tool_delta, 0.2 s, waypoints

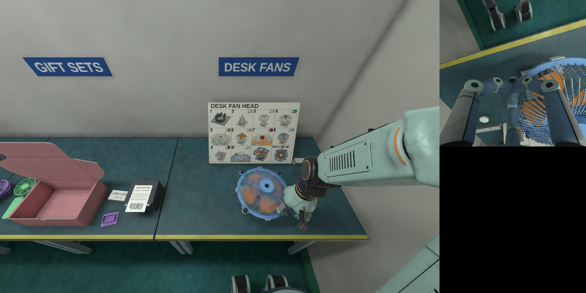R 249 585 218, 0 100 0, -70 0 72, 0, tips 0 -8 133, 7 3 133, -7 3 133. Base. Camera 708, 0 74 67, 100 0 0

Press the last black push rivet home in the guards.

R500500516499500501500t500503498i495498498m504499497 B500500500
